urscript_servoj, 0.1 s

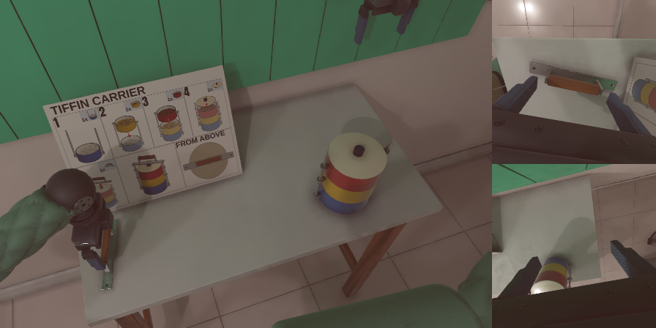R joints -25 132 32 95 127 -87 25, 731 -449 317, 0 0 -100, 0 -100 0, 110. L joints 97 70 -88 133 98 -95 -41, 550 314 70, 0 0 -100, 97 -24 0, 110. Torso joints 453. Camera 67 155 918, 55 -21 -81, -35 -94 1
servoj([-0.4303, 2.3036, 0.5591, 1.6578, 2.2214, -1.5176, 0.4312]) # right
rq_move(0) # right
servoj([1.6990, 1.2299, -1.5273, 2.3201, 1.7140, -1.6570, -0.7165]) # left
rq_move(0) # left
set_torso([0.453])

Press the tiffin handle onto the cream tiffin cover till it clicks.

servoj([-0.4312, 2.3026, 0.5582, 1.6601, 2.2200, -1.5151, 0.4322]) # right
servoj([1.6758, 1.2353, -1.5610, 2.3305, 1.6638, -1.6169, -0.7165]) # left
set_torso([0.455])
